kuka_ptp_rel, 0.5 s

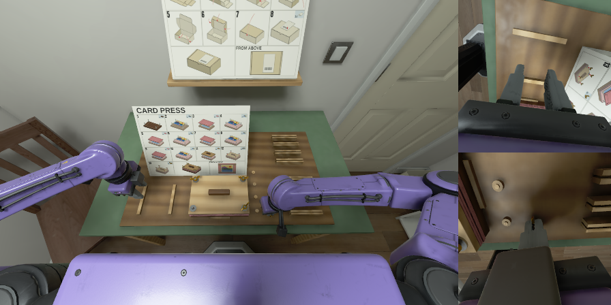R joints 70 56 72 136 -97 -90 105, 286 -153 37, 1 0 -100, 14 -99 0, 3. L joints 91 90 73 138 -73 -95 -12, 334 308 131, 0 0 -100, 100 0 0, 34. Torso joints 821. Base. Head 0 57. Camera 120 0 703, 54 0 -84, 0 -100 0

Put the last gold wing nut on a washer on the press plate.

R: PTP_REL {A1 9.54, A2 -11.41, A3 7.08, A4 -1.62, A5 22.51, A6 -9.64, A7 2.13}
R: GRIP(0.0)
L: PTP_REL {A1 -0.09, A2 -0.03, A3 -0.10, A4 -0.20, A5 -0.15, A6 0.23, A7 -0.25}
